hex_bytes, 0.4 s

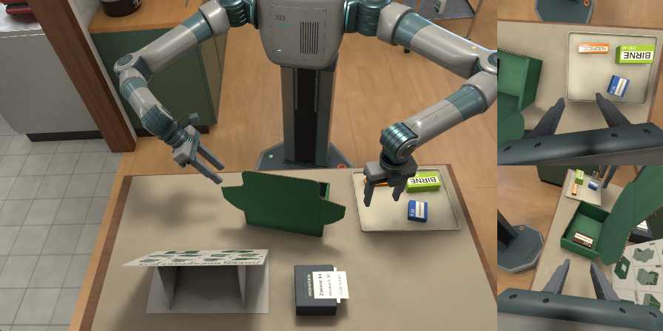R -190 964 765, 56 82 -14, -5 -14 -99, 51. L 299 1007 663, 0 100 1, 99 0 17, 77. Base. Camera 1138, -8 77 63, 100 10 0

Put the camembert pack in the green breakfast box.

8008008008008008009AE79EA547FF7F97FE2A4659800800800
